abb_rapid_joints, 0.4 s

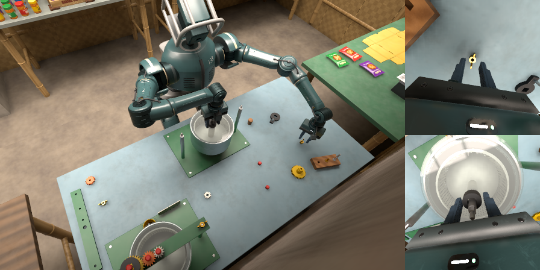R joints 113 29 -95 116 -69 87 -85, 349 -62 201, 0 0 -100, 14 99 0, 48. L joints 94 37 -116 46 -71 76 -63, 599 394 43, 0 0 -100, -93 -37 0, 32. Torso joints 255. Base. Camera 839 -469 1061, -45 32 -84, 53 85 5
T_ROB_R: MoveAbsJ [112.7,28.7,-94.5,116.2,-69.4,87.1,-85.5], vmax, fine, tool0;
T_ROB_R: g_MoveTo 47.6;
T_ROB_L: MoveAbsJ [94.3,37.5,-116.4,46.4,-70.7,75.5,-62.9], vmax, fine, tool0;
T_ROB_L: g_MoveTo 31.9;
Set_torso [254.6];
Set_base [0.0,0.0,0.0];

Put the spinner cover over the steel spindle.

T_ROB_R: MoveAbsJ [113.6,28.6,-93.5,115.5,-68.1,88.3,-85.8], vmax, fine, tool0;
T_ROB_R: g_MoveTo 51.1;
T_ROB_L: MoveAbsJ [94.3,37.5,-116.4,46.5,-70.7,75.5,-62.9], vmax, fine, tool0;
